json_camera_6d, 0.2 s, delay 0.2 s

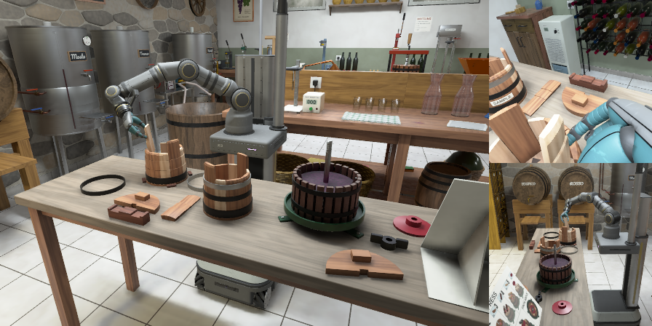R -387 -115 1223, 77 57 28, -13 58 -80, 18, tips 13 18 104, 14 59 105, 6 37 53. Base. Camera 514, 0 -93 -36
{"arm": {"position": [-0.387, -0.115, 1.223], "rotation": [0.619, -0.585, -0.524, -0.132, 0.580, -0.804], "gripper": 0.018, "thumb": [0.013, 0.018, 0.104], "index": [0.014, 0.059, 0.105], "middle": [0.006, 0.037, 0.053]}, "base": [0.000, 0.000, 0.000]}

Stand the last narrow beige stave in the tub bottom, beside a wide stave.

{"arm": {"position": [-0.419, -0.078, 1.246], "rotation": [0.560, -0.736, -0.381, -0.142, 0.367, -0.919], "gripper": 0.003, "thumb": [0.015, 0.034, 0.100], "index": [0.015, 0.043, 0.101], "middle": [0.006, 0.037, 0.053]}, "base": [0.000, 0.000, 0.000]}
